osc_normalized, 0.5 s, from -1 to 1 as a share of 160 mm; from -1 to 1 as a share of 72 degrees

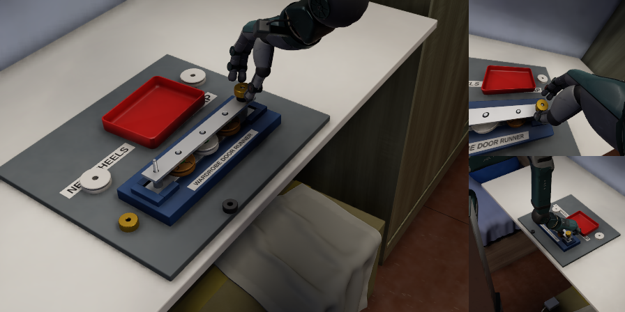R 223 -470 93, 35 -9 -93, -15 -99 4, 37, tips 15 21 124, 23 73 125, 6 73 125. Base. Camera 600 249 639, -34 -68 -65, -88 47 -3

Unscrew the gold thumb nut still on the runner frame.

[0.003, 0.000, -0.026, 0.000, 0.000, 0.000, 0.73, 0.012, 0.095, -0.027, -0.003, -0.043, -0.012, 0.000, -0.045, -0.015, 0.000, 0.000, 0.000]
